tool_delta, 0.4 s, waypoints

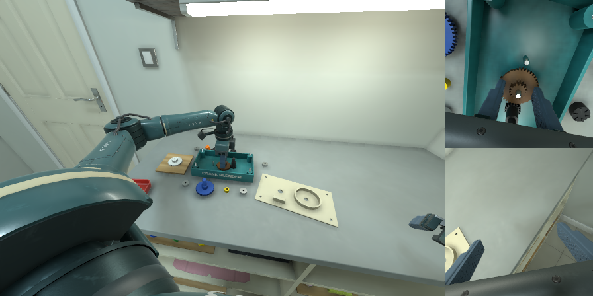R 421 290 114, 57 70 43, 59 1 -81, 110. L 5 405 499, 0 100 0, 16 0 99, 40. Base. Head 39 34. Camera 443, 0 56 83, 100 0 0

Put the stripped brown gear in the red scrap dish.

L500500501499500500460 B500500500 E499500
